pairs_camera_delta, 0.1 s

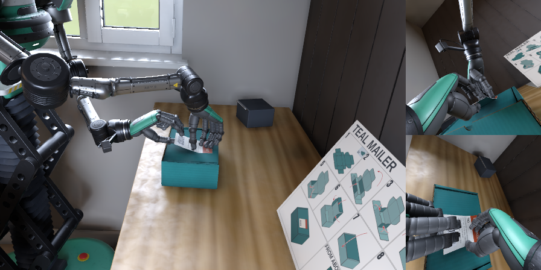R -12 25 1071, -14 94 31, 59 -17 79, 28, tips 15 25 124, 21 67 125, 4 69 125, -12 69 122, -28 72 109. L -73 3 1074, 86 44 25, -50 81 30, 16, tips 15 -30 124, 23 -61 125, 6 -61 125, -10 -42 59, -22 -41 54. Base. Camera 1419, 5 -90 -43

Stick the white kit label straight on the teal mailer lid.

R: position x=-2 y=+10 z=+2 rotation rx=-0.8 ry=-0.1 rz=+0.8 grip=+6 thumb thumb_x=+0 thumb_y=+0 thumb_z=-1 index index_x=-1 index_y=+9 index_z=+2 middle middle_x=+0 middle_y=+4 middle_z=+2 little little_x=+0 little_y=+0 little_z=+0 | L: position x=+0 y=+1 z=-1 rotation rx=+0.0 ry=+0.0 rz=+0.2 grip=+2 thumb thumb_x=+0 thumb_y=+1 thumb_z=+0 index index_x=+0 index_y=-1 index_z=+0 middle middle_x=+1 middle_y=-1 middle_z=+0 ring ring_x=+0 ring_y=+1 ring_z=+6 little little_x=+1 little_y=+2 little_z=+4
